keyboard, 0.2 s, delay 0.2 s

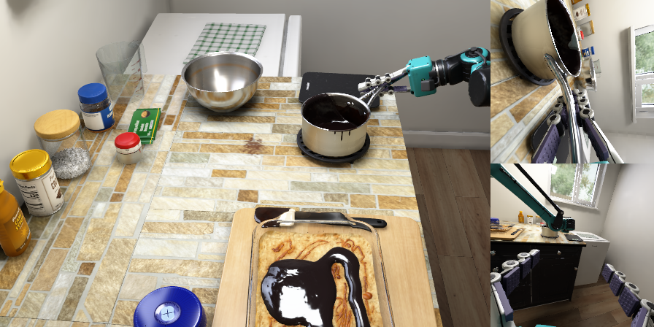R 886 640 946, -90 7 43, 43 6 90, 116. L 273 698 1137, -94 31 15, -30 -95 8, 7. Camera 799, -3 63 78, 100 4 0

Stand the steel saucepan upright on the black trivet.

L> x7
